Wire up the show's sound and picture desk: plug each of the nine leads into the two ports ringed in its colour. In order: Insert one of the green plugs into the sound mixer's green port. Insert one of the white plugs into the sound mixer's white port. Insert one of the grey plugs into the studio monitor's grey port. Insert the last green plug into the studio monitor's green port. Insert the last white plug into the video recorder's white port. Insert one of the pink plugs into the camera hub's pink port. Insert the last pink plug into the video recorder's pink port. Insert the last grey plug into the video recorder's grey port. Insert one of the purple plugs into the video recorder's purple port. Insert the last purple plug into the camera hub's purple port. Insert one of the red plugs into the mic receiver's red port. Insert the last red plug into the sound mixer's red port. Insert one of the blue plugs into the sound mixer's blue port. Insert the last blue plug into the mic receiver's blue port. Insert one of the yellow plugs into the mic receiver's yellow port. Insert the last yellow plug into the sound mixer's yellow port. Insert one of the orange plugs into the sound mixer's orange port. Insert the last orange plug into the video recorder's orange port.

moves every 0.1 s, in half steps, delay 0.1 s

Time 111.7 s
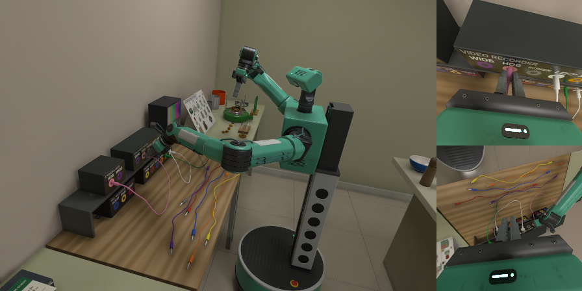C525 R527587590478593471474466410005e560566692 L424656545432571518526500597012e524608466

L503496502
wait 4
L504496501500500500516
hold
hold
L502498501
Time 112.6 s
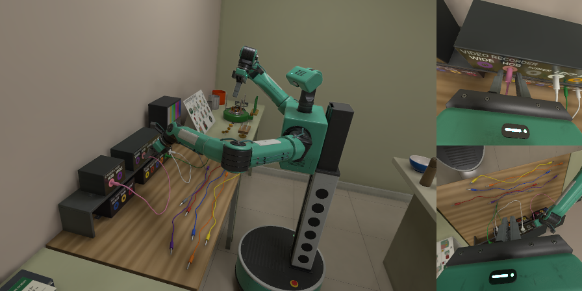C525 R527587590478593471474466410005e560566692 L424656545432571518526500597028e524608466

L508496499
L525490496
L552480488499498502500
L587476478
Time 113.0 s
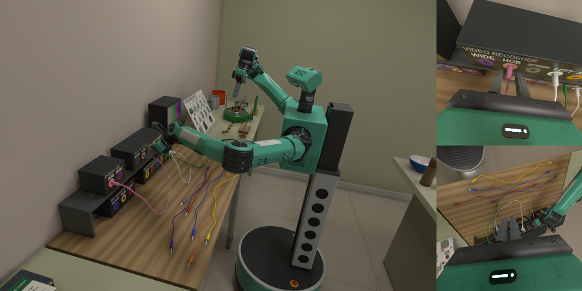C525 R527587590478593471474466410005e560566692 L429654544432571518525500597028e527608463

L604482471500488500500
L604496468500464500500e534498470
L592510470500446500500
L586518472500438500500
